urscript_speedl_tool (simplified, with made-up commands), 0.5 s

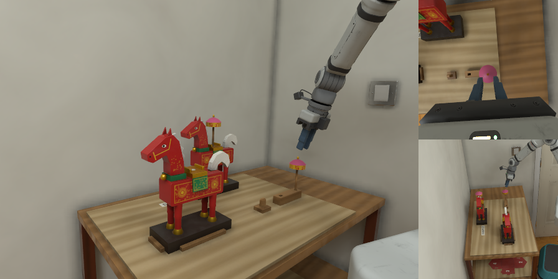R 318 163 866, -20 95 23, 78 1 63, 23. Camera 1177, 0 17 99, 100 -2 0

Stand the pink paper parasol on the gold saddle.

speedl(in_tool([-0.001, -0.001, 0.027, -0.01, 0.02, 0.00]), a=5)
rq_move(211)
